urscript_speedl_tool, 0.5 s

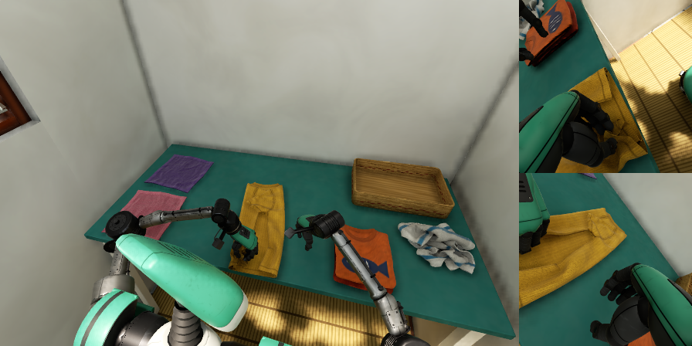R 124 737 546, 0 100 -2, -23 2 97, 40, tips 15 20 124, 21 74 125, 4 74 125, -13 75 122, -27 77 110. L -92 812 542, -24 97 4, -96 -25 12, 11, tips 15 -34 124, 21 -60 125, 4 -61 125, -13 -60 121, -28 -62 110. Base. Camera 1651, -2 62 78, 100 4 0

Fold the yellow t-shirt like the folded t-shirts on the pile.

speedl(in_tool([0.000, 0.000, 0.000, 0.00, 0.00, 0.00]), a=5) # right
rq_move(150) # right
set_thumb([0.000, 0.000, 0.000]) # right
set_index([0.000, 0.000, 0.000]) # right
set_middle([0.000, 0.000, 0.000]) # right
set_ring([0.000, 0.000, 0.000]) # right
set_little([0.000, 0.000, 0.000]) # right
speedl(in_tool([-0.001, -0.005, 0.002, 0.14, 0.00, 0.00]), a=5) # left
rq_move(255) # left
set_thumb([0.000, -0.010, 0.000]) # left
set_index([0.000, 0.016, 0.000]) # left
set_middle([0.000, 0.016, 0.000]) # left
set_ring([0.000, 0.015, 0.000]) # left
set_little([-0.001, 0.019, 0.000]) # left
set_base([0.000, 0.000, 0.000])
